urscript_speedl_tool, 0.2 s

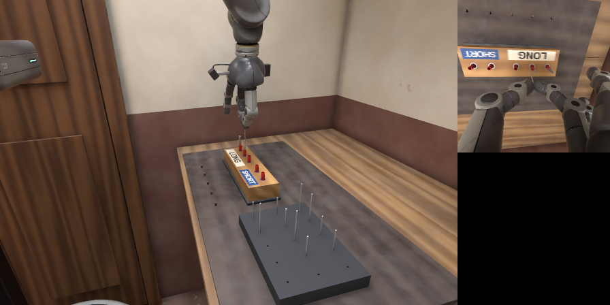R 40 221 747, -3 99 12, -25 -12 96, 0, tips 0 -11 175, 30 95 176, 0 10 178, -30 96 176. Camera 397, -1 40 92, 100 3 0

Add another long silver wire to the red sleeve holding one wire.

speedl(in_tool([-0.004, 0.020, 0.011, 0.00, 0.00, 0.00]), a=5)
rq_move(255)
set_thumb([0.000, 0.000, 0.000])
set_index([0.000, 0.000, 0.000])
set_middle([0.000, 0.000, 0.000])
set_ring([0.000, 0.000, 0.000])
